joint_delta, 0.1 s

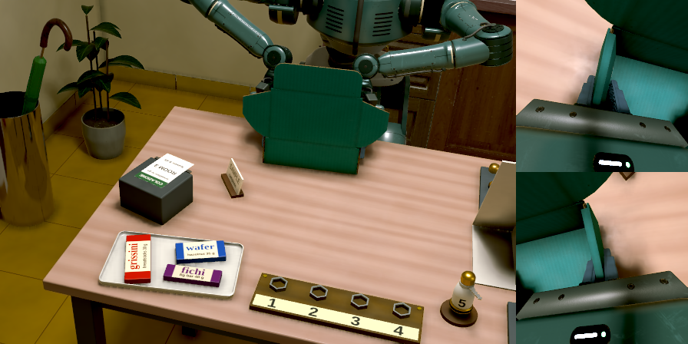R joints 112 42 -124 116 -111 58 80, 492 -175 25, 44 1 -90, 1 -100 0, 9. L joints 97 21 -104 106 -114 76 92, 488 36 27, 44 0 -90, 3 -100 1, 27. Torso joints 276. Base. Camera 2009 38 977, -82 -13 -56, -18 98 4

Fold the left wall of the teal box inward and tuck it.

R494501495505474495515491 L503504498502502507496490 B500500500
